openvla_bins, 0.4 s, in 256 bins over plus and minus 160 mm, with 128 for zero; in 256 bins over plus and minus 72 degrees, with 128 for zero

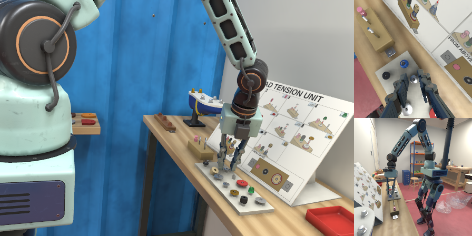R 146 128 858, -11 81 58, 99 11 4, 24. Base. Camera 372, 12 -96 -27

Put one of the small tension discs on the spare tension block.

128 128 128 128 128 128 0 128 128 128
